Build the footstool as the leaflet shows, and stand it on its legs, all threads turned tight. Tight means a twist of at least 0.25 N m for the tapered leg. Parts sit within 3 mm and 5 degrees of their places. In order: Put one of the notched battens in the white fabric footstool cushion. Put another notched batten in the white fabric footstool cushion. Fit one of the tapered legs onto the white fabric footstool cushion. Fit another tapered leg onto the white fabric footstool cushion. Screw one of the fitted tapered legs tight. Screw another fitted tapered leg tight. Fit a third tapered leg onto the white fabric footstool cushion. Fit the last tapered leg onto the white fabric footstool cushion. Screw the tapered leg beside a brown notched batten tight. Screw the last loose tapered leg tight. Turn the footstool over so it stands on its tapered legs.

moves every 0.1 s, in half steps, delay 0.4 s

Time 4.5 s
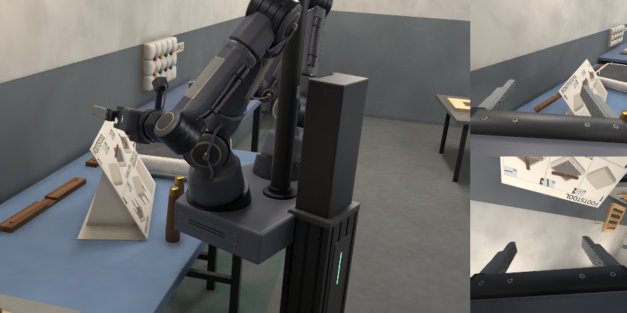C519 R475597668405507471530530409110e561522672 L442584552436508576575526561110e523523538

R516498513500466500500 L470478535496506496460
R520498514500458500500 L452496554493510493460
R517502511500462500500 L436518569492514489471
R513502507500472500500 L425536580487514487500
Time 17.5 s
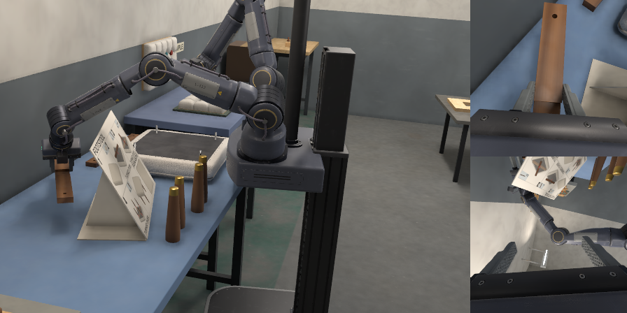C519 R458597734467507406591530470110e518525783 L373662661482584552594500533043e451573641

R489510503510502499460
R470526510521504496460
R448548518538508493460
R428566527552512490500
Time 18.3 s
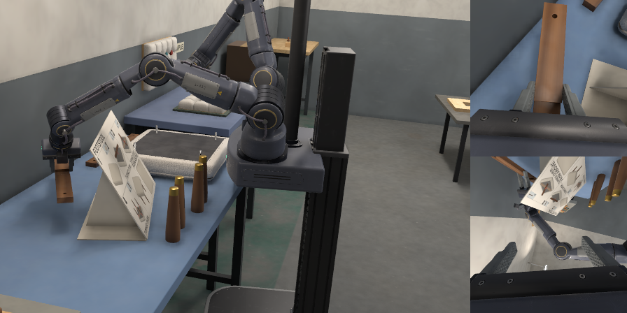C519 R448606738463531412591533473095e516525782 L373663661482584551594500533043e451574641

R411586555568516478500
R416584558567518476500
R419584563569518473500e386540374
R423582568568516472500e380562354
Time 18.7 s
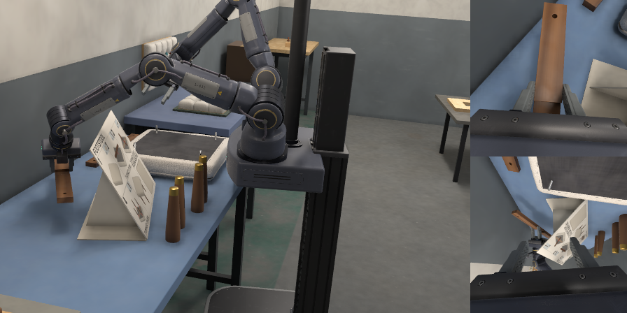C519 R430622746462568437592532479070e509526779 L373663661482584551594500533043e451574641

R428582575569514470500e379594353
R435578579565514469500
R440576579564516468500
R446574576558516468500
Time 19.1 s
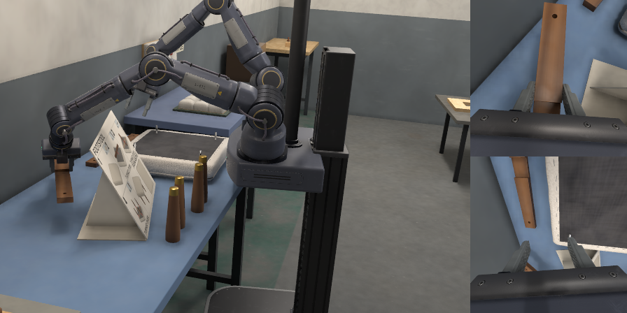C519 R412640758473594480595524483063e490531762 L373663661482584551594500533043e451573642

R455570571552512470500
R463562562542510475500
R476552549530508482500
R489542537520506489500
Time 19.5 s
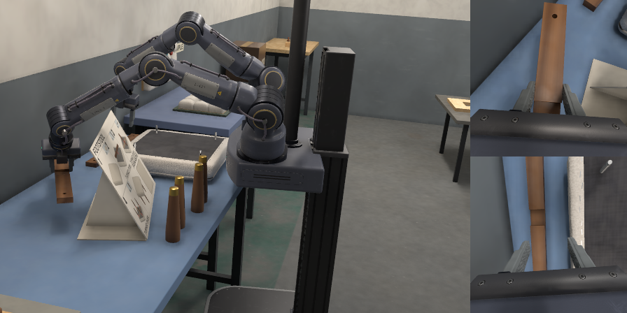C519 R398656773494596526598511481063e467554736 L373663661482584552594500533043e451573641

R499520521510502496500
R501506507
hold
R503500500500500500500
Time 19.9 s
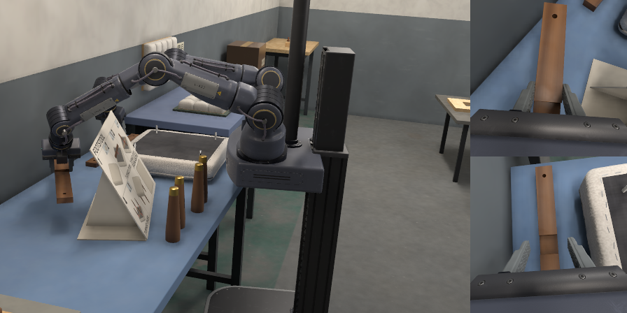C519 R391668785512586550597500476063e455586735 L373663661482584552594500533043e451573641

hold
hold
hold
hold
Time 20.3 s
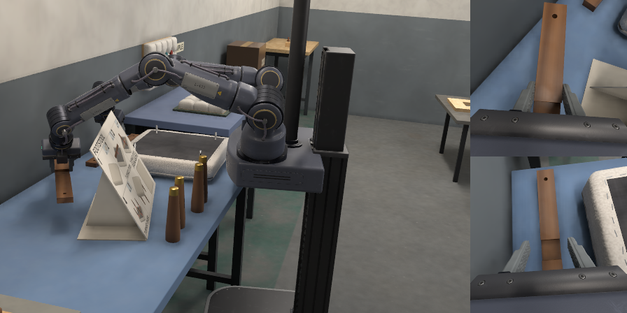C519 R390670786513584552597500476063e454592737 L373663661482584552594500533043e451573641

R504496501
hold
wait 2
R508516511
R513536521
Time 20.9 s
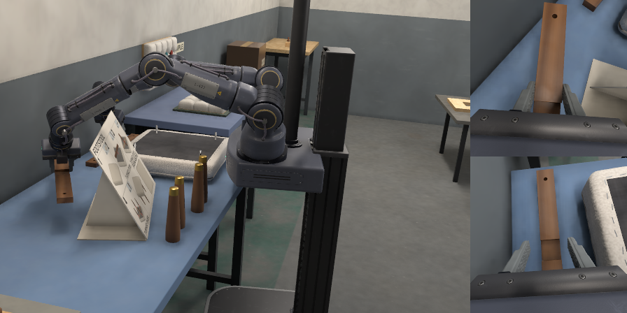C519 R390670786513584552597500475063e454592737 L373663661482584552594500533043e451573641

R517556534
R515562538
R511552534500500500500
R507536524500500500466
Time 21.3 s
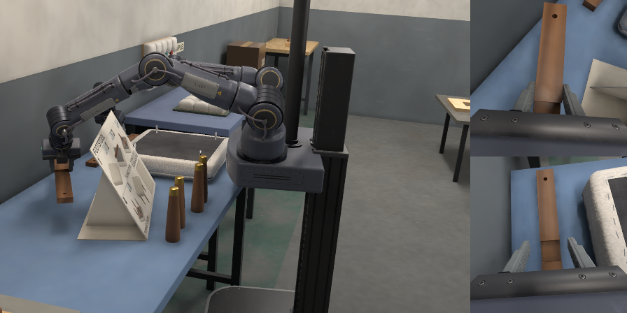C519 R391672788513584552597500475063e454592737 L373663661482584552594500533043e451573641

R504518513
R504508504
R503500500
hold
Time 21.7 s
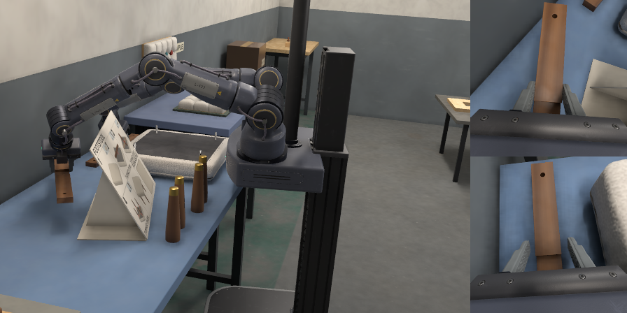C519 R393684794514584552597499475063e453599742 L373663661482584552594500533043e451573641

hold
hold
hold
R503478500
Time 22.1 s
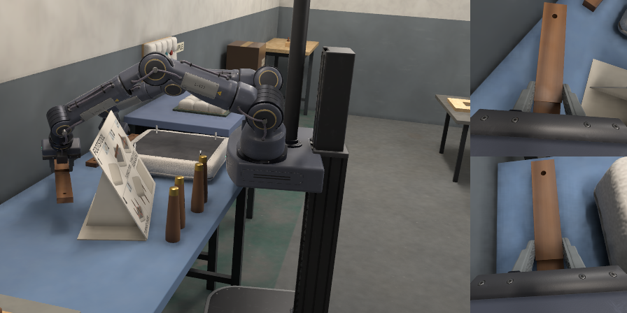C519 R393685796514584552597500475044e453601743 L373663661482584552594500533043e451573641

R506454500
R508422497500498500500
R517402492500494500500
R530390485500490500500
R547392476500486500500
R564406470500480500500
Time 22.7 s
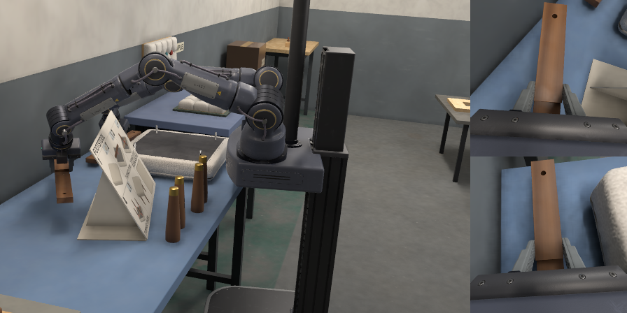C519 R394680796514584552597500475044e453598742 L373663661482584552594500533043e451573641

R574422463500476500500
R586436456500472500500
R593450455499470499500
R599464452499466499500
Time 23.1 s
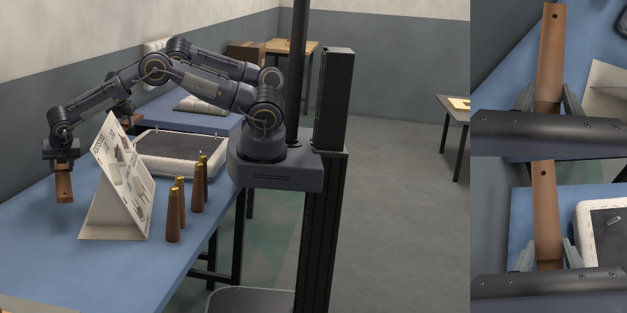C519 R400659792509584553599500484044e457575733 L373663661482584552594500533043e451573641

R602474452499462499500
R603492454501456499500
R599512458501454499500
R593530461500454500500
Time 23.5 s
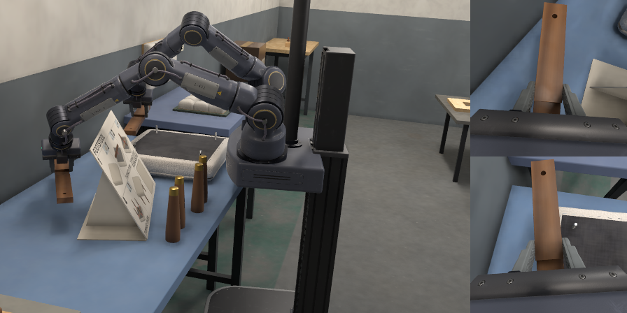C519 R417647783497584554600500505044e472552722 L373663661482584552594500533043e451573641

R579540466499458499500
R559538475499466499500
R538526485499478499500
R520512492
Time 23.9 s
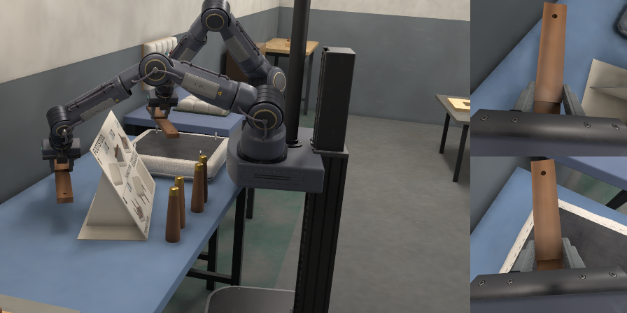C519 R437647774480584551593500537044e489539714 L373663661482584552594500533043e451574641

hold
hold
hold
hold
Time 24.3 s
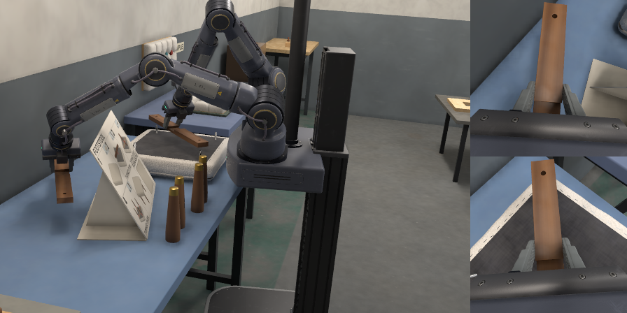C519 R448654769470584545583500556044e492538709 L373663661482584552594500533043e451574641

R503498500500498500500
R501500501
hold
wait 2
R504504501
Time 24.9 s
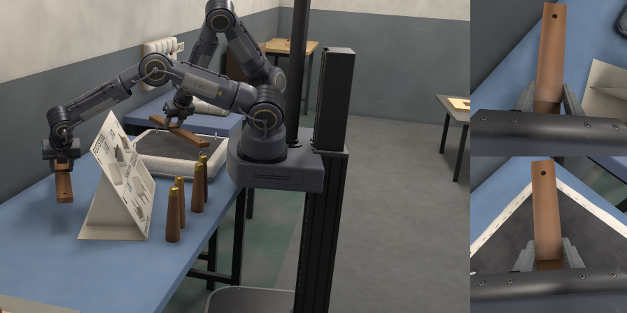C519 R448654769470584545583500556044e492538709 L373663661482584552594500533043e451574641

R504508501
R504514501
R501518501
R501520501
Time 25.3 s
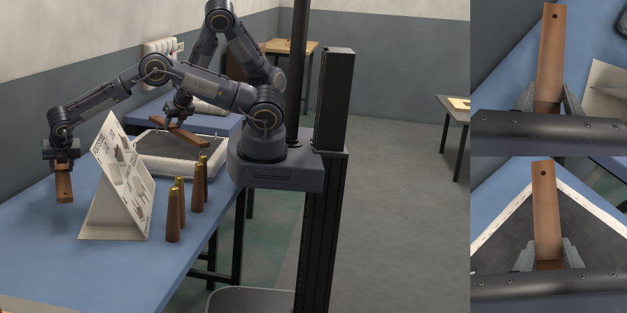C519 R448654769470584545582500557044e492539709 L373663661482584552594500533043e451574641

R501522501
R503526500
R503530500
R503532500
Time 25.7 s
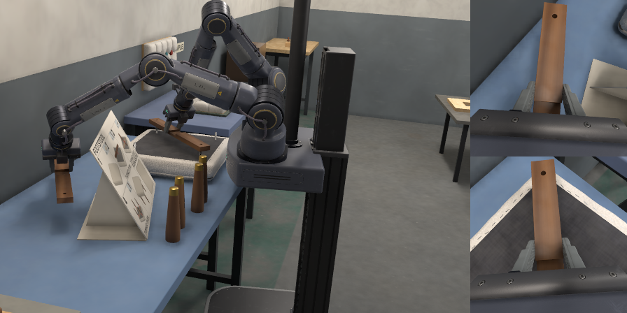C519 R448658770470584545582499557044e490541708 L373663661482584552594500533043e451574641

R503530500
R503518500
hold
hold
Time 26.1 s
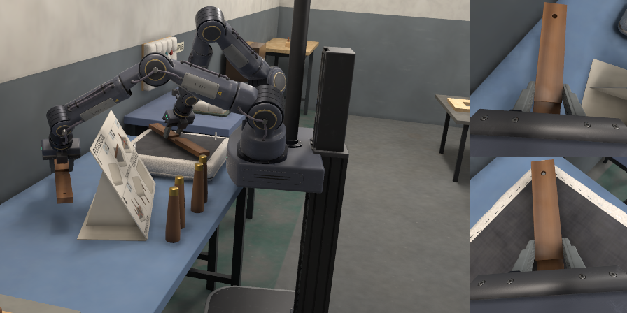C519 R448664770470584545582499557044e485547706 L373663661482584552594500533043e451574641

hold
R501504501500500500523
hold
hold
hold
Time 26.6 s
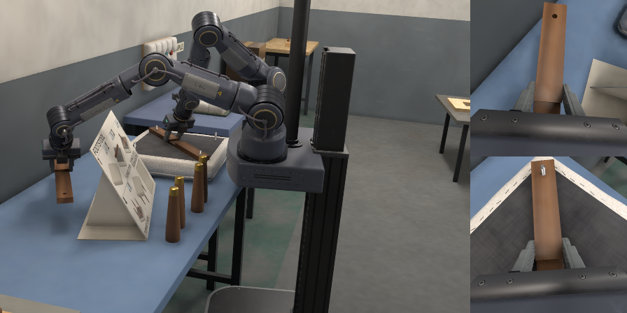C519 R449667769470584545582499557044e483551705 L373663661482584552594500533043e451574641

hold
hold
R503492497500500500497 L503488506501502504500
R509478489 L503474514504508510500
R507458476494500500500 L503452528513516518500
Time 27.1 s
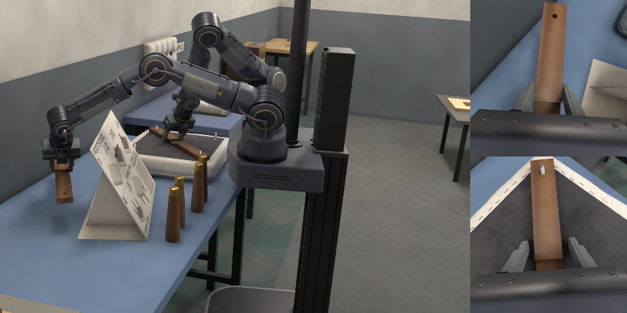C519 R449667769470584545582499557066e482551705 L373663661482584552594500533043e451574641

R497444460484500501500 L504430544521524530500
R476436445472498503500 L505412557530532538500
R455434435462496504500 L508402565535536541500
R438430426453496504500 L513394569541538541500
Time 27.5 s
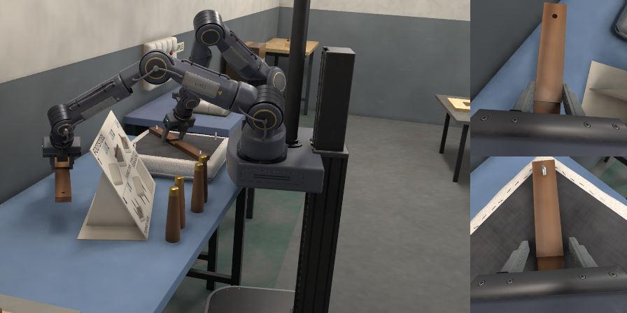C519 R449663767470585544582500557067e487546705 L373658664480580556596505528043e452570640

R432432426448494504500 L520394565544538538500
R428430425445494504500 L530392561549538535500
R429428429445494504500 L542392557551538531500
R432430432445494504500 L554394548551538528500
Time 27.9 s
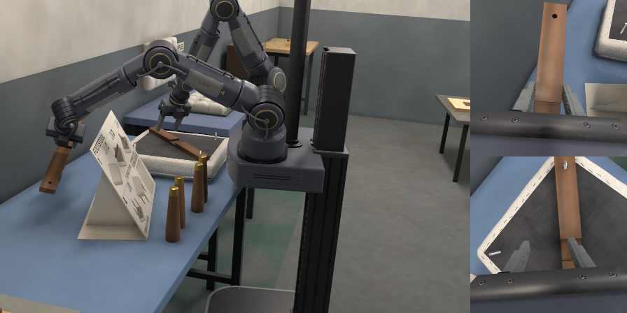C519 R443651756467591525581514557063e495531721 L374642674476561575596525510043e455565634

R431424431442494504500 L566392544554540526500e496518487
R432422432441494503500 L575396538554538520500
R432418429435494503500 L581396536555538516500
R432414432431492501500 L582400529555536513500
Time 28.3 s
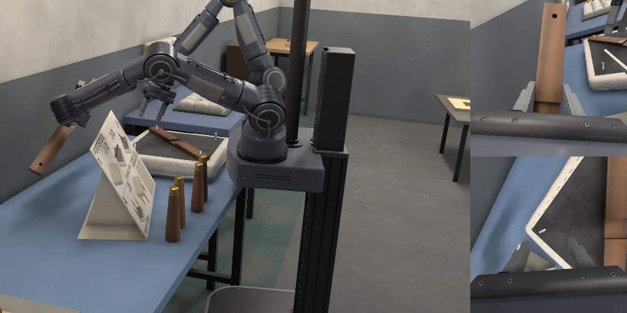C519 R428637740465593488579536551063e500524753 L380620687489527596588547497043e456566626

R432406435428492501500 L579408526552534510500
R437408442429492500500 L566428519542528506500
R446416449436494498500 L548452514528520503500
R456430459448496498500 L530474507517512500500
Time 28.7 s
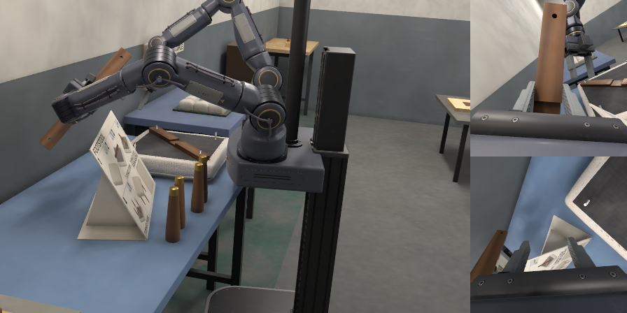C519 R414621726465579450576555534063e498529772 L395599694514489598579561496043e456569623

R469448469462496498500 L514486503508506500500
R482470482476498499500
R493488490489500500500 L503498500
hold
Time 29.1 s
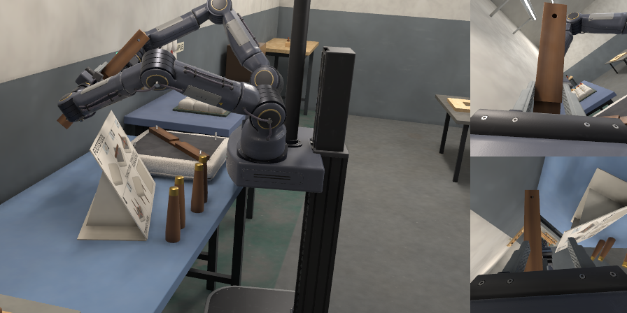C519 R402602715469549418575565510063e490539783 L407586698531464588576565499043e455571623

R503500500
hold
R501502490499500499500
R497508472
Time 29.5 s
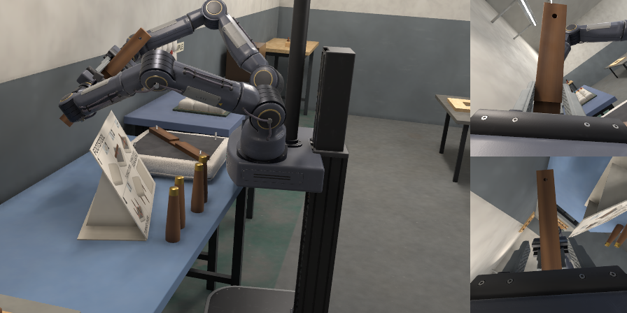C519 R398597712470536412576565501063e485544785 L408585698532462587576565500043e455572623

R490518450499502499500
R483526435
R482524436500500500500
R485520448
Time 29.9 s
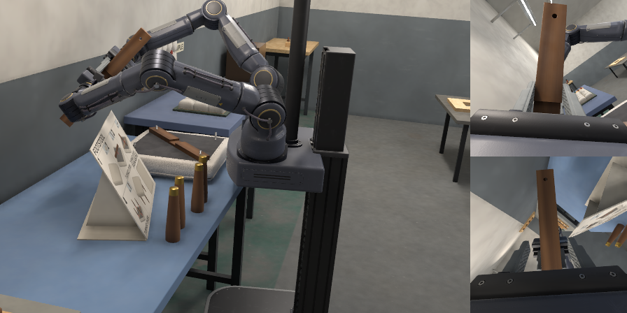C519 R397598710470536412576565501063e484545784 L408585698532462587576565499043e455572623

R490512470500500500465
R499504487
R500500497
hold
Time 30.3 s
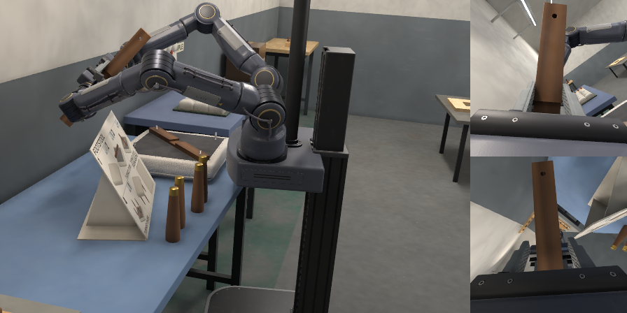C519 R394602699470536412576565500063e479548780 L408585698532462587576565500043e455572623

R503498500
hold
hold
hold
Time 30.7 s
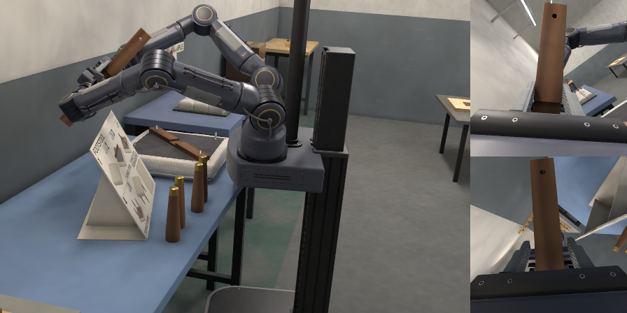C519 R393604696470536412576565500047e476550778 L408585698532462587576565499043e455572623

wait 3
R504498499
R504496499
hold
hold
L501500501501500501523
hold
hold
L503498500499500501500
hold
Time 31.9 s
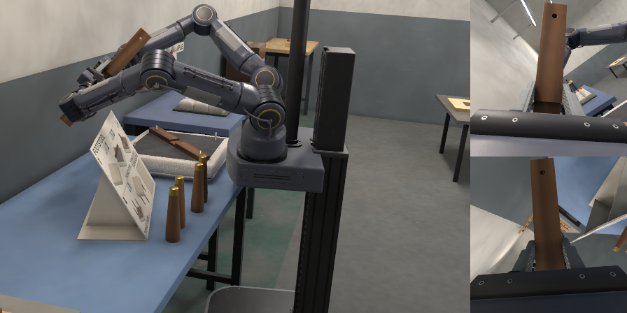C519 R393603696470536412576565500044e476550778 L408585698533462587576565499043e455571623

hold
hold
hold
R507498510503498500500 L499502493
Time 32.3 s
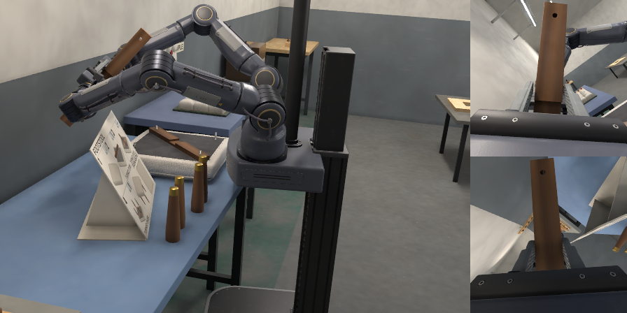C519 R393603696470536412576565500044e476550778 L408585698533462587576565499057e455572623

R514500528508494500500 L494508480
R522508554518484501500 L489514463
R532522578533470504500 L485518448
R538536592545460509500 L483514446500498500500
R542544602551454511500 L487502453500496500500
